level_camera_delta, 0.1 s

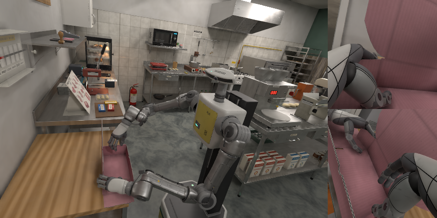R -200 689 901, -9 100 1, -52 -3 -86, 45, tips 14 20 134, 25 82 135, 7 82 135, -12 82 131. L -213 761 707, -60 47 65, 80 42 43, 43, tips 15 -28 132, 25 -88 136, 7 -86 135, -11 -80 131. Base. Camera 785, 5 40 91, 99 -13 0

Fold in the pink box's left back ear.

R498503491499518497504t500498500i500501500m500501500r500501500 L498518500498500500513t497515502i500503500m500501500r500500500 B500500500
